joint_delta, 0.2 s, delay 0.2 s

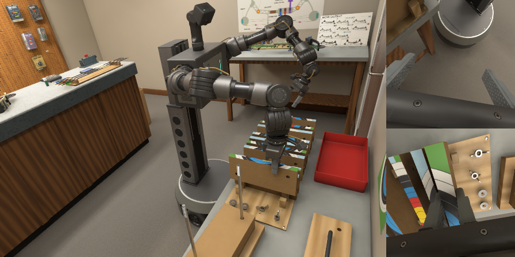R joints 112 41 -127 72 -74 22 -61, 593 -453 168, 0 0 -100, 0 -100 0, 20. L joints 112 23 -143 88 -38 53 -166, 500 216 125, -44 -30 -85, -57 82 0, 110. Torso joints 642. Base. Camera 761 -1162 785, -51 70 -50, 85 51 -14

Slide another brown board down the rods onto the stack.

R620485431433460692438480 L499499501500500498501500 T501 B500500500
